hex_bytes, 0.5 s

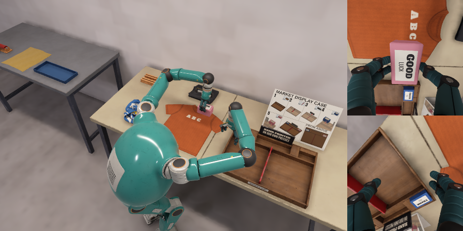R 331 1206 1020, 0 100 -1, -44 1 90, 105, tips 0 -62 146, 12 60 147, -12 61 146. L 203 1186 1265, 0 100 -1, 50 0 87, 55, tips 0 37 145, 12 -35 146, -12 -35 146. Base. Camera 2176, -1 71 71, 100 1 0

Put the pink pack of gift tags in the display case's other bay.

8008008008008008002A7800800800800800800800800800800800800800800800AEA8008008008008008008008008008B26AF800
